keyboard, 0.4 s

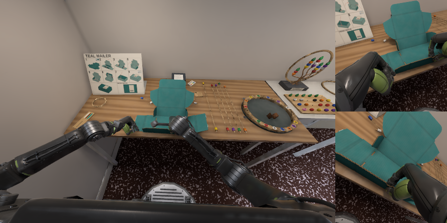R 24 574 340, -6 100 -4, 4 4 100, 0, tips 15 35 123, 22 47 124, 7 47 124, -10 43 56, -22 42 51. L -168 537 318, 51 86 -2, -5 1 -100, 0, tips 21 -44 80, 18 -47 124, 6 -43 74, -10 -41 66, -23 -39 60. Base. Head 2 50. Camera 1417, 0 77 64, 100 0 0

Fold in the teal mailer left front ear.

L> f10 s8 e1
